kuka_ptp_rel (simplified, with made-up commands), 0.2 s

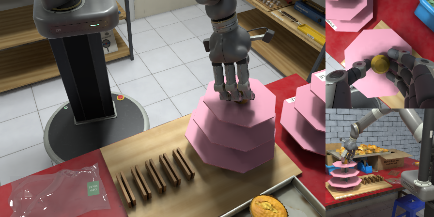R joints -42 33 -7 90 2 41 56, 612 438 261, 28 29 -92, 78 -63 3, 39, tips 0 -31 176, 30 26 178, 0 31 179, -30 27 177. Torso joints 749. Camera 1103 87 789, -65 18 -74, 26 97 0

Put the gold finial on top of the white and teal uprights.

GRIP(33.3)
SET_thumb({thumb_x 0.0, thumb_y -2.3, thumb_z 0.9})
SET_index({index_x 0.0, index_y 0.0, index_z 0.1})
SET_middle({middle_x 0.0, middle_y 3.8, middle_z 0.7})
